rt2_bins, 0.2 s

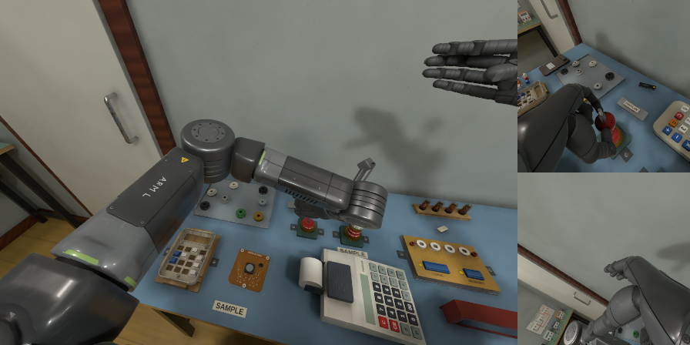R 461 -115 505, -19 98 -3, 98 19 -1, 96, tips 15 -12 123, 21 106 124, 4 106 125, -13 107 122, -28 104 102. L 495 22 113, 39 -9 -92, -22 -98 0, 17, tips 17 -26 106, 17 -69 109, 6 -45 63, -10 -43 56, -22 -42 51. Camera 103 28 568, 70 28 -65, 36 -93 -2

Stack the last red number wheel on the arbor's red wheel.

0 128 128 128 128 128 128 0 128 128 128 128 128 128 128 128 128 128 128 128 128 128 128 128 128 104 128 128 130 251 128 128 128 128 128 128 128 128 128 128 128 128 128 128 128
